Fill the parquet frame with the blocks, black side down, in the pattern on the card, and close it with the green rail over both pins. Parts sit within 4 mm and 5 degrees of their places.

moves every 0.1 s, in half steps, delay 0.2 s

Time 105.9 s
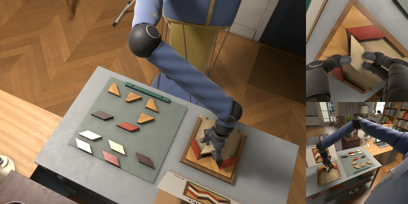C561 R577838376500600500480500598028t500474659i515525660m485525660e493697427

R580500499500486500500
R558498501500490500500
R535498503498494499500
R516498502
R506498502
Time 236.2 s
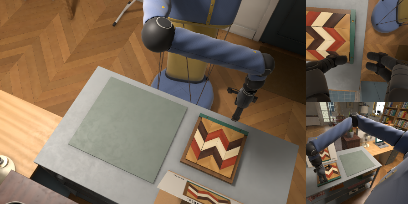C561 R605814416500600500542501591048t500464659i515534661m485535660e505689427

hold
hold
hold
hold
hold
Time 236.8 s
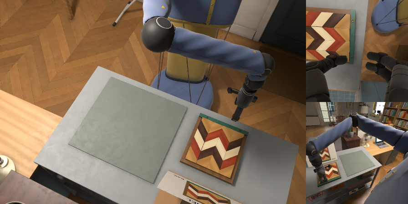C561 R604814416500600500542501591048t500464659i515534661m485535660e505689427

done
